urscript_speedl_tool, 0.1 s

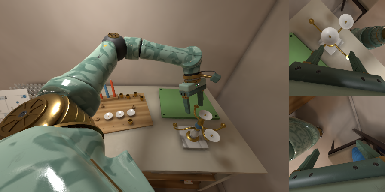R 441 618 -236, 0 100 0, 97 0 -25, 110. L 225 347 324, 22 91 -36, -86 0 -52, 74. Base. Head 50 41. Camera 1390, 0 66 75, 100 0 0

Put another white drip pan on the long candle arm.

speedl(in_tool([0.000, 0.000, 0.000, 0.00, 0.00, 0.00]), a=5) # right
rq_move(0) # right
speedl(in_tool([-0.175, 0.144, -0.009, -0.25, 0.04, 0.31]), a=5) # left
rq_move(83) # left
set_base([0.000, 0.000, 0.00])
set_head([0.00, 0.00])
